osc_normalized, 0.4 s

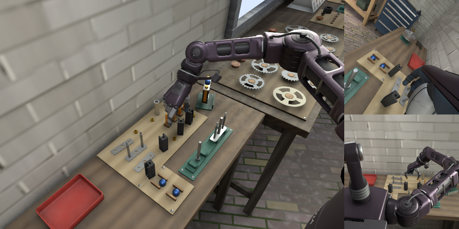R 530 -152 1007, 0 -1 -100, 3 100 -1, 46, tips 12 -1 102, 12 79 103, 5 37 62, -8 34 55, -18 33 50. Base. Camera 222 276 1536, 44 -56 -70, -79 -62 1

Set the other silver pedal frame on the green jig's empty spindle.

[0.399, 0.517, -0.085, 0.002, 0.018, -0.042, -0.14, 0.000, 0.000, 0.000, 0.000, 0.000, 0.000, 0.000, 0.000, 0.000, 0.000, 0.000, 0.000, 0.000, 0.000, 0.000, 0.000, 0.000, 0.000]
